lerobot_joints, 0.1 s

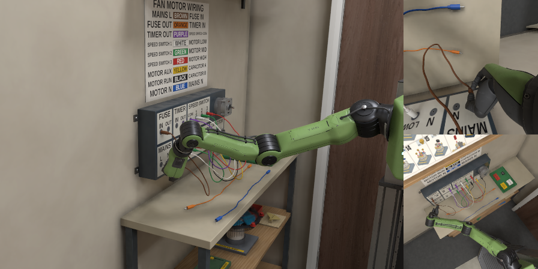R joints 44 54 56 -98 -87, 390 -732 158, -50 -82 -29, 39 8 -92, 0, tips 17 36 106, 19 59 107, 7 45 63, -10 43 56. Torso joints 667. Base. Camera 1462 177 647, -78 -57 -25, -59 81 2
{"j1.pos": 44.0, "j2.pos": 53.6, "j3.pos": 56.3, "j4.pos": -97.8, "j5.pos": -86.6, "grip.pos": 0, "thumb_x.pos": 17.0, "thumb_y.pos": 36.2, "thumb_z.pos": 105.8, "index_x.pos": 18.6, "index_y.pos": 58.5, "index_z.pos": 107.2, "middle_x.pos": 6.5, "middle_y.pos": 44.7, "middle_z.pos": 63.0, "ring_x.pos": -10.1, "ring_y.pos": 43.2, "ring_z.pos": 55.8, "t1.pos": 666.8, "forward.pos": 0.0, "left.pos": 0.0, "turn_left.pos": 0.0}

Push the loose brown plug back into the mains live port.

{"j1.pos": 45.4, "j2.pos": 53.7, "j3.pos": 54.3, "j4.pos": -96.3, "j5.pos": -87.1, "grip.pos": 0, "thumb_x.pos": 17.7, "thumb_y.pos": 40.3, "thumb_z.pos": 103.7, "index_x.pos": 19.3, "index_y.pos": 54.6, "index_z.pos": 105.3, "middle_x.pos": 6.5, "middle_y.pos": 44.8, "middle_z.pos": 63.4, "ring_x.pos": -10.0, "ring_y.pos": 43.3, "ring_z.pos": 55.7, "t1.pos": 666.8, "forward.pos": 0.2, "left.pos": 0.0, "turn_left.pos": 0.0}
